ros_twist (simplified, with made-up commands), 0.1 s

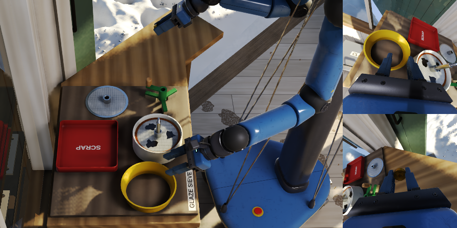R 456 -251 163, 78 -7 -62, -28 -93 -26, 31. L 537 291 111, 78 -17 -60, -8 -98 17, 42. Camera 831 1218 1507, -19 -61 -77, -97 23 6

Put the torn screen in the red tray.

right_twist: {linear: {x: 0.000, y: 0.000, z: 0.000}, angular: {x: 0.00, y: 0.00, z: 0.00}}
right_gripper: {position: 0.000}
left_twist: {linear: {x: -0.063, y: -0.227, z: 0.026}, angular: {x: 0.25, y: -0.04, z: -0.53}}
left_gripper: {position: 0.042}
